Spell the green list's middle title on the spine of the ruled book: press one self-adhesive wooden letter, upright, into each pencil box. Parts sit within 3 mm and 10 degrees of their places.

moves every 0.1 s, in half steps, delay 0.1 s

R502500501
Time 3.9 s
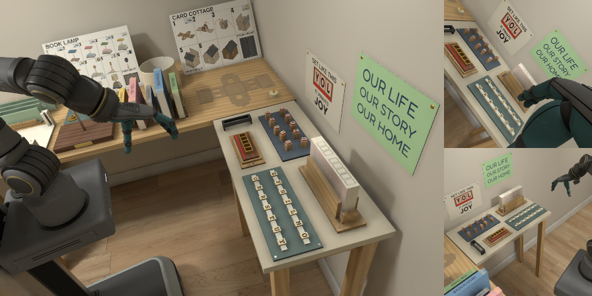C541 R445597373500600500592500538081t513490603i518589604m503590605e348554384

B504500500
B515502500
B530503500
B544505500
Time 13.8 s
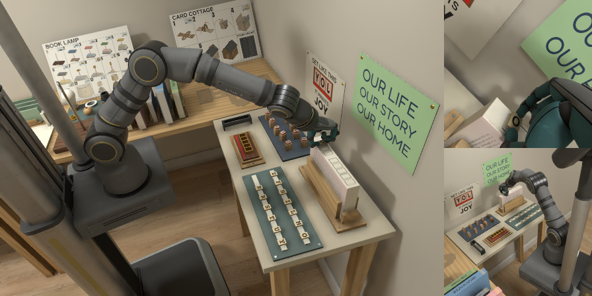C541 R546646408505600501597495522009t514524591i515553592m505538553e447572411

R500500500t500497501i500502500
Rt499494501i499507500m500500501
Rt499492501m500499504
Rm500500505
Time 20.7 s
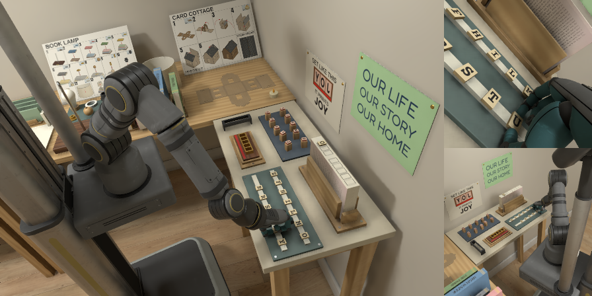C541 R509678363505600501597494522010t515523590i515554592m505536562e441572385

Rt500503499i501496498m500500498
Rt500505498i501494498m500500497
Rt500504499
R500490500t501505498i501494498m500500497
R502476501t501506498
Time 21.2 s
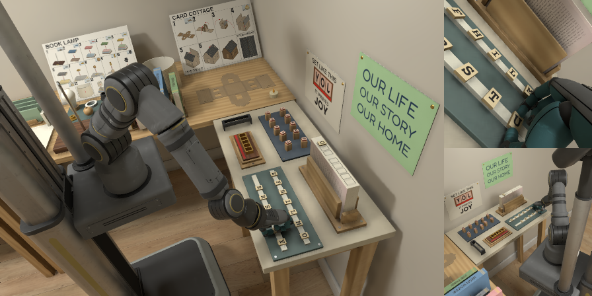C541 R509678363505600501597495522008t514524590i515552591m505537559e442572385

R503448506i501494498m500500497
R508418514t500505498
R516394528
R527384545m500500498
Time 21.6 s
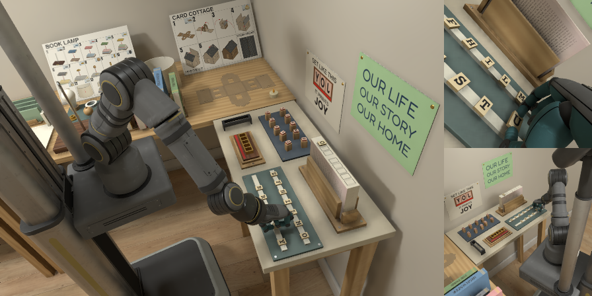C541 R509672364506600501597494522007t515524590i515552591m505537556e439569387

R539388564
R552398578
R562412589502500501500m500501498
R572426596t500504499
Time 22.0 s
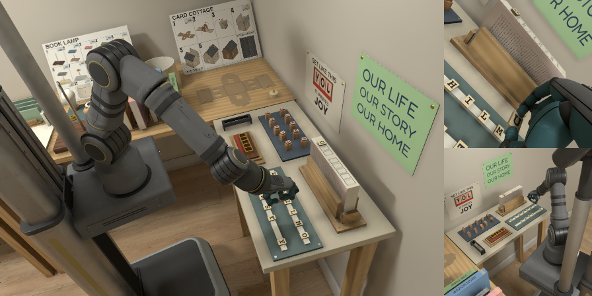C541 R514654372506600501597494522007t515525590i515552592m505537554e433562396

R578438600
R585450602
R593462599
R599474596t500504498i501495498
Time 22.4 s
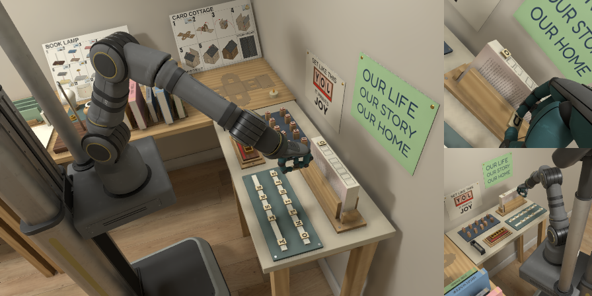C541 R526643388505600501597495522008t515524591i515552592m505538553e434562402

R600488583
R590500563t500503498
R571508541
Ri500495498
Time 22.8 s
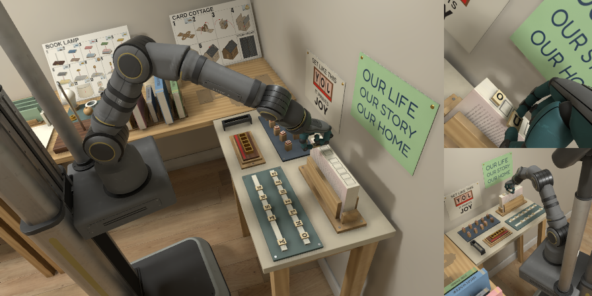C541 R541640401504600501597495522008t515524590i515552592m505538553e443568408

R518504508
hold
hold
hold
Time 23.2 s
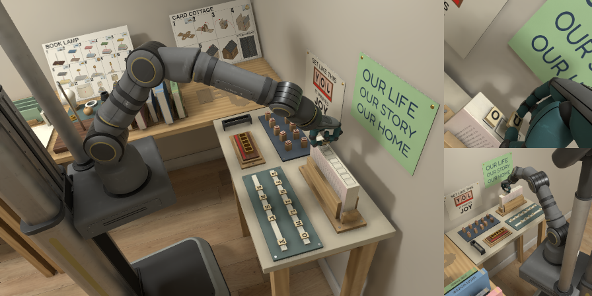C541 R547641404505600501597495522008t515524590i515552592m505538553e447571409

R503512499
R504524498
R504528498
R501524498t500502499i501496498
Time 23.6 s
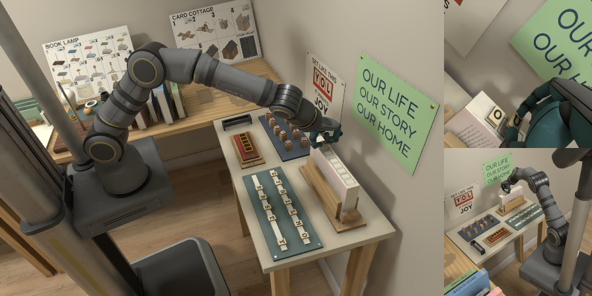C541 R547643404505600501597495522008t515524590i515552592m505538553e447572409

R500514500t500501500i500499500
Rt500499500i500501500
Rt500498500i500501500
Rt500497500i500501499
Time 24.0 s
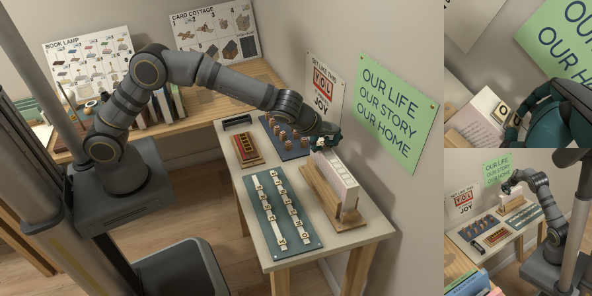C541 R547646404505600501597495522009t515524590i515554592m505538553e448573409

Ri500502500
Rt499494501i499507499m500500501
Rt499493502i499506500m500499505
Rt498493501m500500505
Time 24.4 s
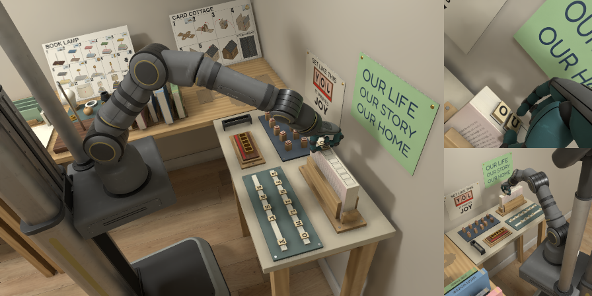C541 R547646404505600501597495522016t514520590i514558591m505537553e448573409

Rt499495500m500500505
Rm500500505
Rt500499500
Rt501503500m500500503
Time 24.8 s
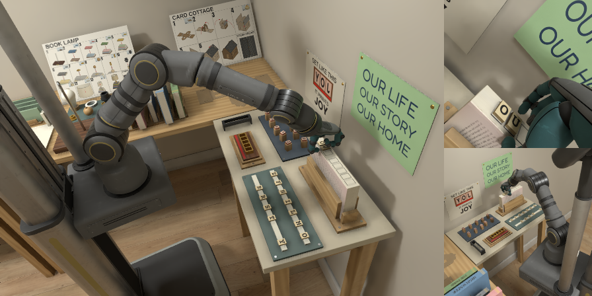C541 R547646404505600501597495522022t513514591i514560592m505537560e448573409

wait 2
Rt500502500
hold
R500494500
R500484500
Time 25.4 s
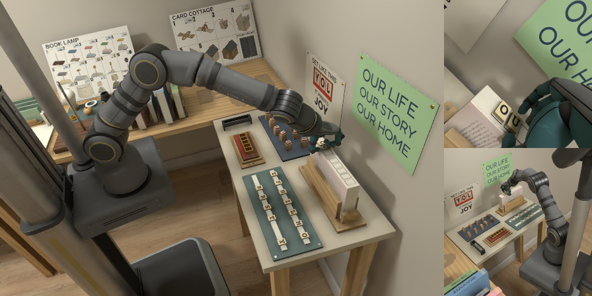C541 R547646404505600501597495522019t514518591i514560592m505537562e448573409

R492480498
R479482497
R471494495
R472504496
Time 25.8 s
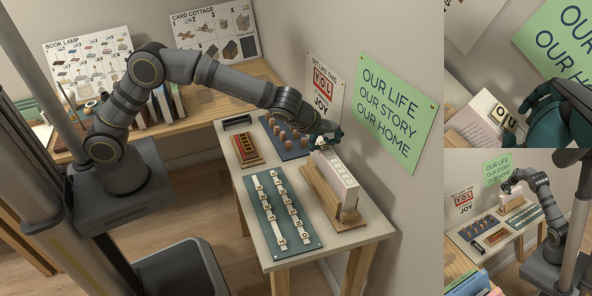C541 R546644403505600501597495522018t514518591i514560592m505537562e447571409

R483512497
R492516498
hold
R500508500
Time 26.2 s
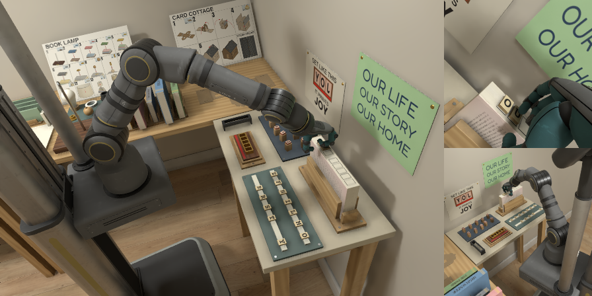C541 R543645403505600501597494522018t514518591i514560592m505537562e444569408

hold
R500506500
hold
R500506500499500502500i500501501
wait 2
R484488496
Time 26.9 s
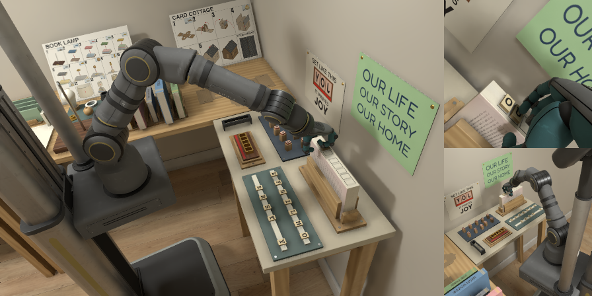C541 R543645403506600501597494522018t514518591i514560591m505537562e444569408

R464474491
R429474480i499501502
R400488473i500499500
R381516466
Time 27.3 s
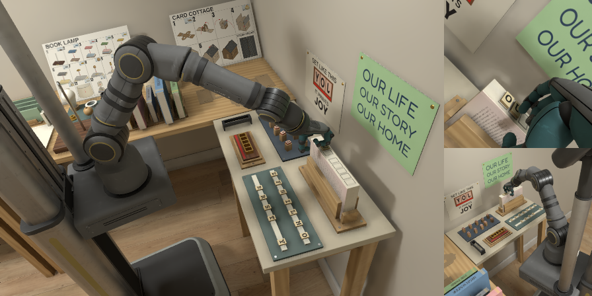C541 R538642402505600501597495522018t514518591i514562592m505537562e440566408

R378538464i500499499
R382560465
R388574466e458482481
R401590468e481494480
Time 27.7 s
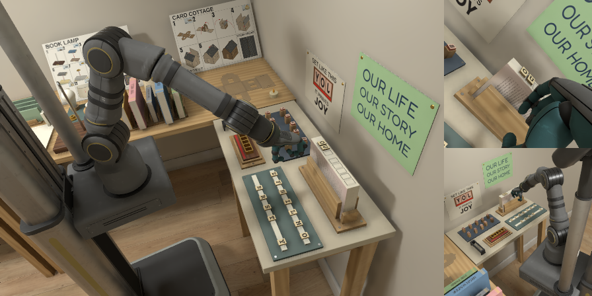C541 R520646397506600501597494522018t514518591i514560591m505537562e428559404

R413600471e505504480
R437600478
R460590486
R479560493
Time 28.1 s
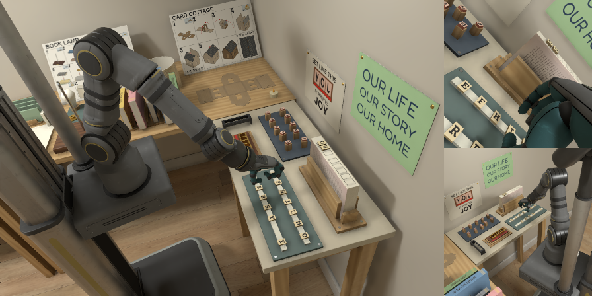C541 R505661392505600501597494522018t514518591i514560591m505537562e427559400

hold
hold
R500502500
hold
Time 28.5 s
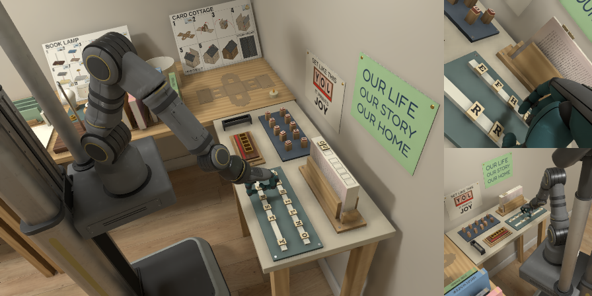C541 R502669391505600501597495522018t514518591i514560591m505537562e431561399

hold
R502520501
R502538501
R502550501
R503546499t500503500i500497500
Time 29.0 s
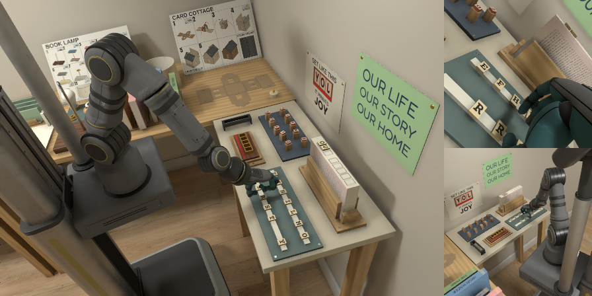C541 R502671391505600501597495522018t514518591i514560591m505537562e432562398

R500534500t501505500i501495500
R500522500
R500512500i501495500
Rt500502500i500496500
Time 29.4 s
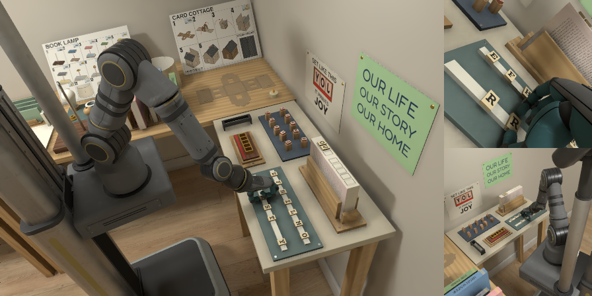C541 R502677391505600501597495522012t514522591i515556591m505537562e437565398

Rt500501500
Rt500499499i500499499
Rt500502498i501497498m500500498
Rt500504498i501496498m500500497
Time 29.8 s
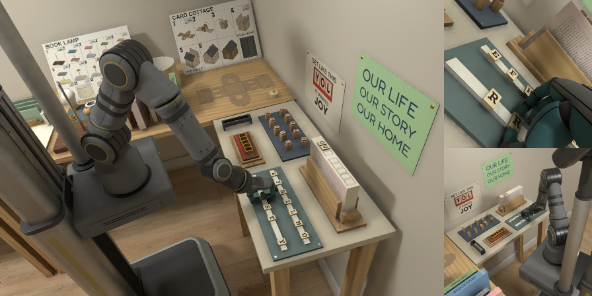C541 R502678391505600501597495522010t514523590i515553591m505537562e438565398

hold
Rt501505499i501494499m500500497
R500492500
R500476500t501505498i501494498m500500497
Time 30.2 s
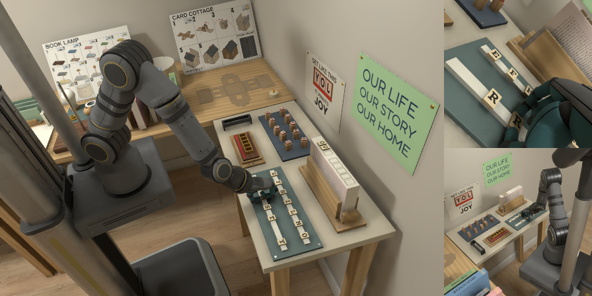C541 R502678391505600501597495522008t515524590i515552591m505537559e438565398

R504448500t500506498i500494497
R511414502m500500497
R528388504
R547374506t500505498i501494498m500500498
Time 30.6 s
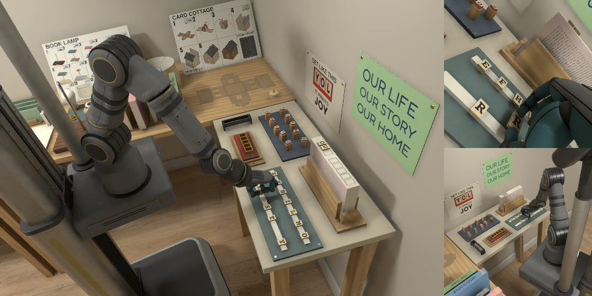C541 R503669392505600501597495522008t515524590i515552591m505537555e433562398

R568376509i501495498m500500498
R590388512m500501498
R606404517
R621420519t501504499
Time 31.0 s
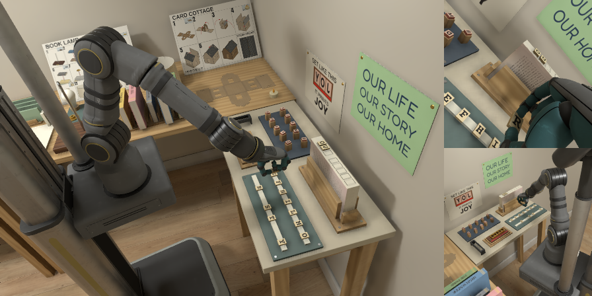C541 R514650393505600501597495522008t514524590i515552592m505538553e426558402

R630440522
R638460524
R632480527t500504498i501496498m500500501
R615498525
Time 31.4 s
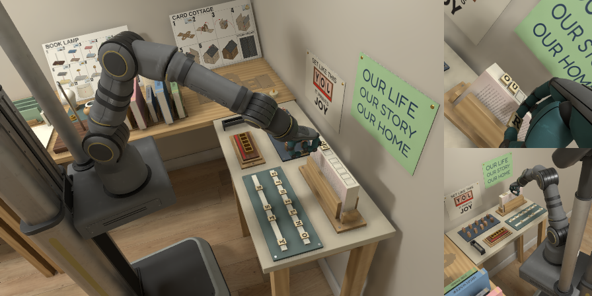C541 R534641396504600501597496522009t515524591i515552592m505538553e436563405

R586506519
R550508510
Ri501495498
hold
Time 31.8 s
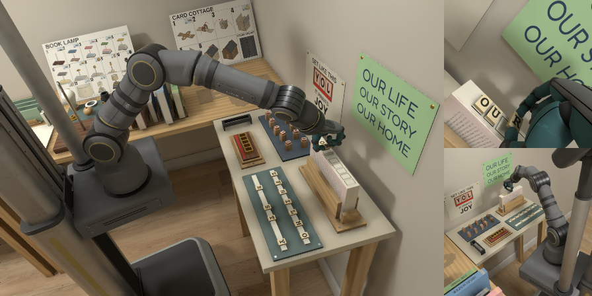C541 R547641399504600501597496522008t515524590i515552592m505538553e447572407

R502500501
Rm500500499
R500502500
R500512500
R503522499501500498500
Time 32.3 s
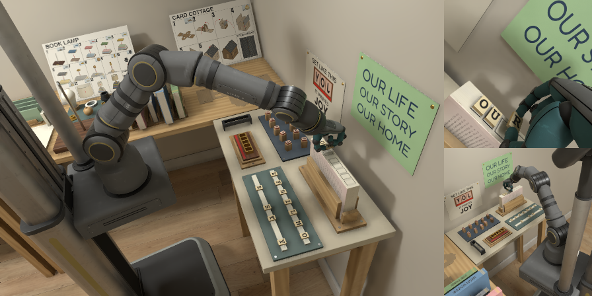C541 R548641399505600501597495522008t515524590i516552592m505538553e448573407

R503528499
R501524498t500503499i500496498
Rt500501500i500499500
R500506500t500499500i500501500
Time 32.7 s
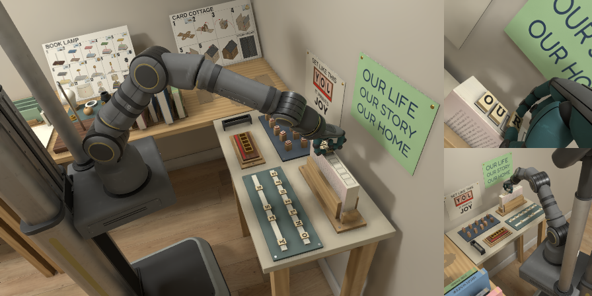C541 R548645399506600501597494522008t515524590i516552592m505538553e449574406

Rt500499500i500501500
Rt500497500i500502499
Ri500502500
Rt499494500i499507500m500500502
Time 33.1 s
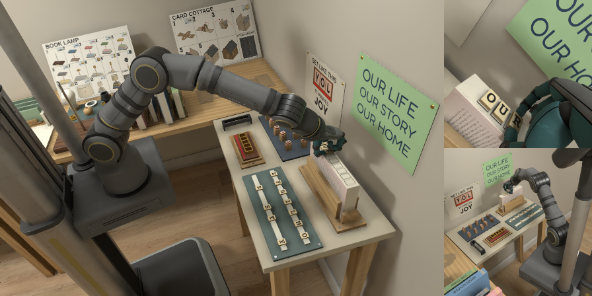C541 R548646399506600501597494522011t515523590i515554592m505538553e449574406

Rt499493500i499506500m500499505
Rt499493500m500500505
Rm500500505
Rt499499501m500500504
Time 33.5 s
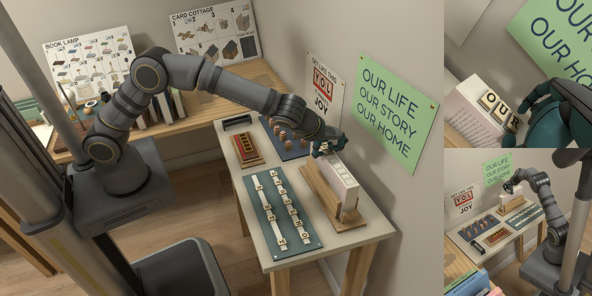C541 R548646399506600501597494522021t514516590i514561592m505537557e449574406

Rt500503500m500499504
hold
hold
Rm500500501
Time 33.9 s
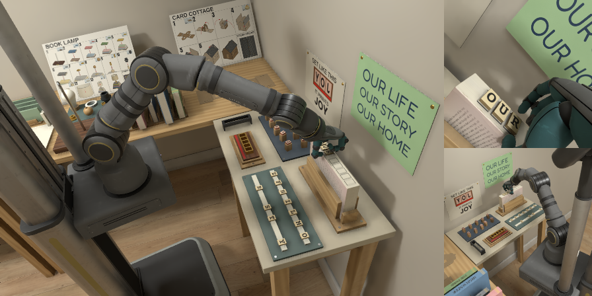C541 R548646399506600501597494522019t514517590i514561592m505537562e449574406

Rt500501500
Rt500501500
R500494500t500501500
R500486500
R491482499
R479484497
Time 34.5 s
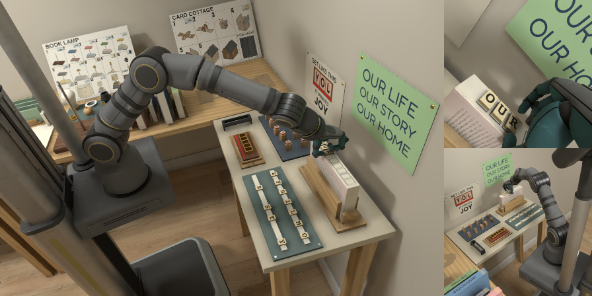C541 R548645399506600501597494522018t514518590i514561592m505537562e449574406

R470494496
R474504497
R483512497
R492514498
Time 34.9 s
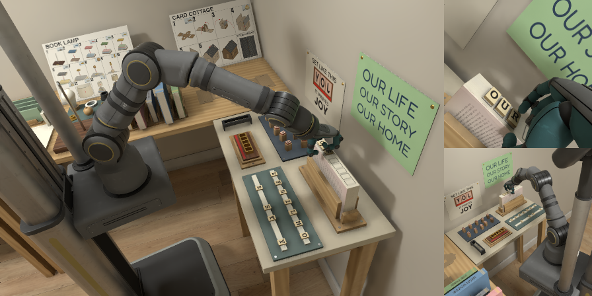C541 R544644398506600501597494522018t514518590i514561592m505537562e446571406

R497514498
hold
Ri499500500
hold
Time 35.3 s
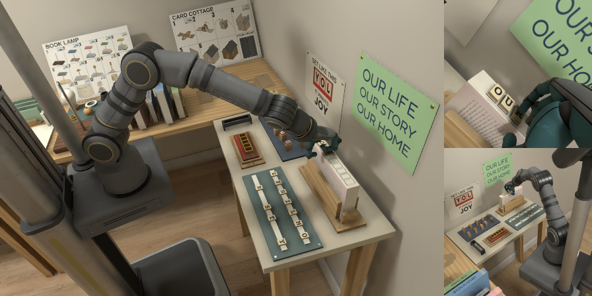C541 R544645398506600501597494522018t514518590i514561591m505537562e445570405

hold
R485488494i499499501
R466472487i499499502
R431474476
R403488465
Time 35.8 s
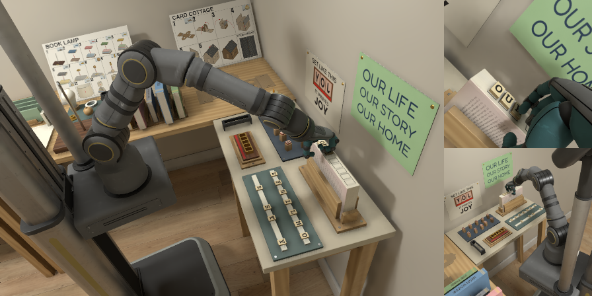C541 R541643397506600501597494522018t514518590i514561592m505537562e444569405

R384516457i500500499
R380538452
R384560452
R392574452
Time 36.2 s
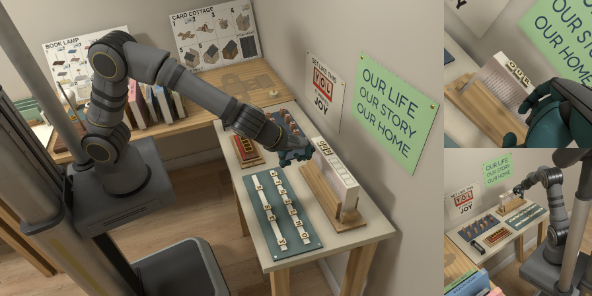C541 R523645391506600501597493522018t514518590i514560591m505537562e432561402

R404590454
R416600457
R439600470e522516469
R461588480499500502500
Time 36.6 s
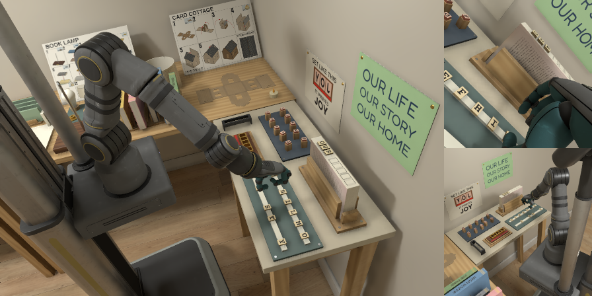C541 R508659384506600502597494522018t514518590i514560591m505537562e428560397

R481560489
hold
hold
R500502500
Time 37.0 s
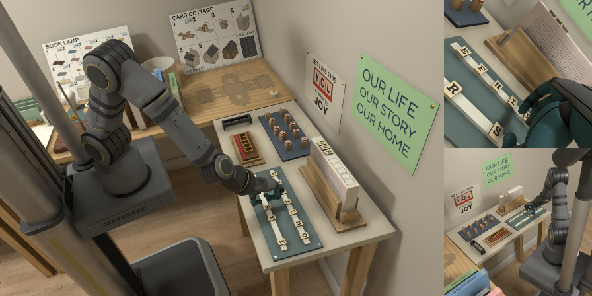C541 R504669382506600501597494522018t514518590i514560591m505537562e432563393

hold
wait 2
R500518500
R502538501
R502550501
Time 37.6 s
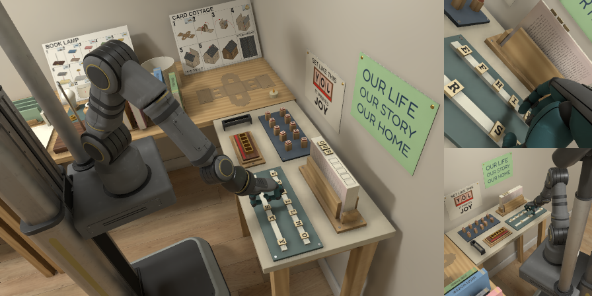C541 R504670382506600501597494522018t514518590i514560591m505537562e432563393

R502546501t500503500i500497500
R500534500t501505500i501495500
R499522502
R500512500i501495500
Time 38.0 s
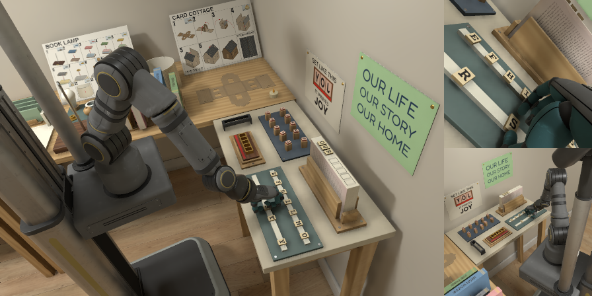C541 R504677382506600501597494522013t514521590i514557591m505537562e437566391

Rt500502500i500496500
Rt500498500i500499500
Rt500500499i500498499m500500498
Rt500503498i501496498m500500497
hold
Rt501506498i501495498m500500497
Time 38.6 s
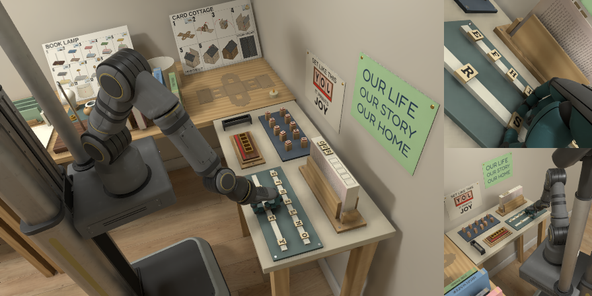C541 R504678382506600501597494522009t514523590i515553591m505537561e438567391

Ri501494498
R500492500t500505499m500500497
R500476500
R503448502m500500497
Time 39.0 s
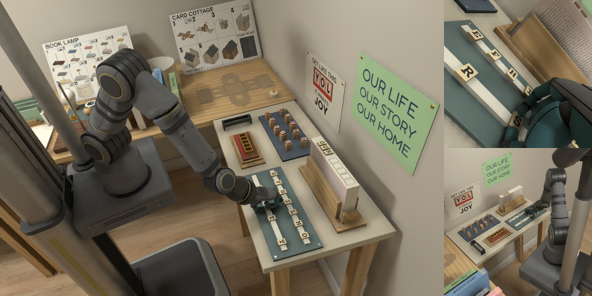C541 R504678382506600501597494522008t515524590i515552591m505537558e438567391

R511414504
R527388506
R545374510t501505498m500501498
R568378514
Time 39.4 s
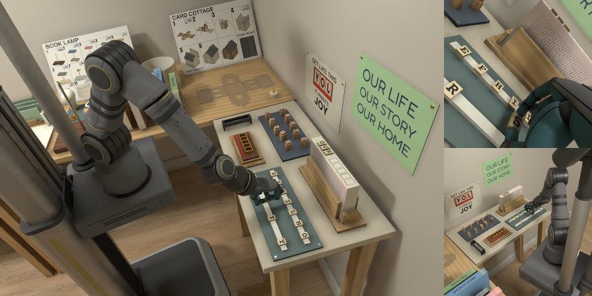C541 R506667383506600501597494522008t514524590i515552591m505537555e432562394

R590386517
R605404521
R618420524
R629440528
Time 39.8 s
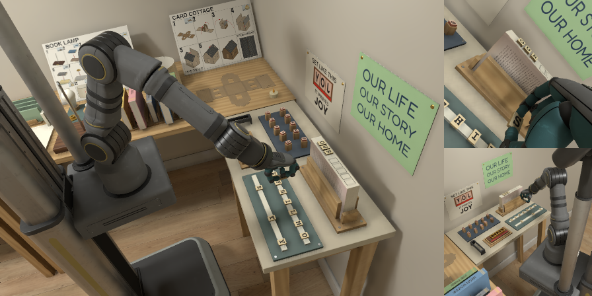C541 R518648385506600501597494522008t515524590i515552591m505538553e430560399

R637460530
R631480529
R616498527
R586506519
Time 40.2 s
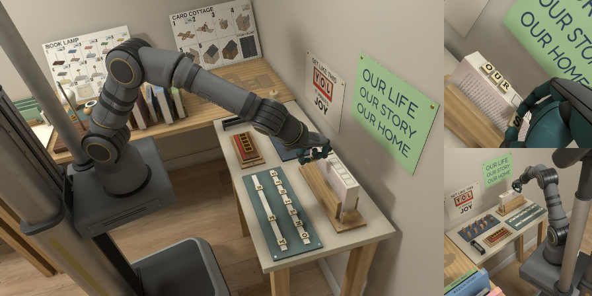C541 R539641389505600501597495522008t515524590i515552591m505538553e442567402

R550508513
hold
hold
hold
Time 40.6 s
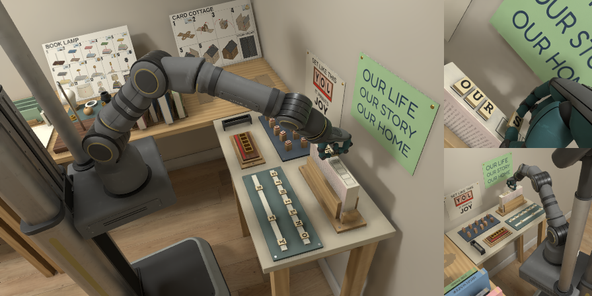C541 R549641391505600501597495522008t515524590i515552591m505538553e450575403

hold
hold
R503512499
R503522499
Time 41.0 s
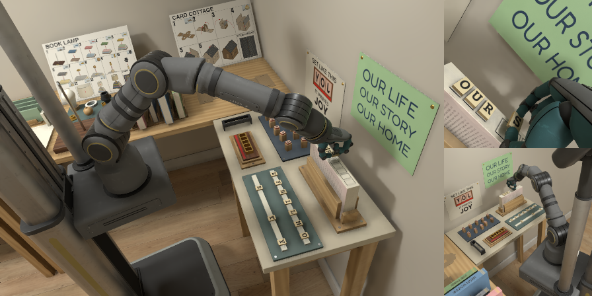C541 R549641391506600501597494522008t515524590i515552591m505538553e450575403

R503528499
R500524500t500504498i500496498
R500514500t500501500i500498500
Rt500499500i500501500
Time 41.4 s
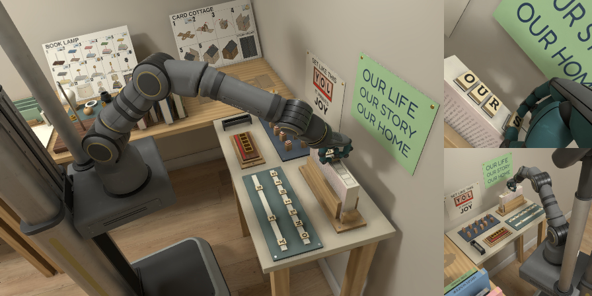C541 R550645391505600501597494522008t515524590i515552591m505538553e450576402

Rt500498500
Rt500497500i500502499
Rt500497500i500502500
Rt499494501i499506500m500500501
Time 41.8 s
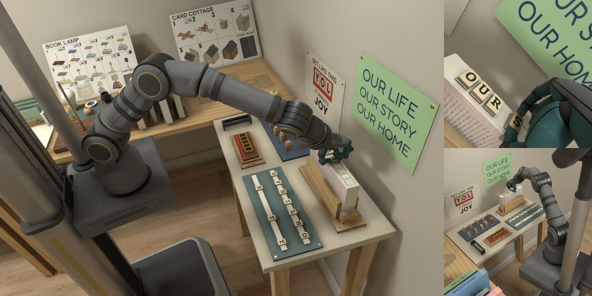C541 R550646391506600501597494522011t515522590i515555591m505538553e451576402

Rt499494501m500499505
Rt499494500i499504500m500500505
Rt499496500m500500505
Rm500500505
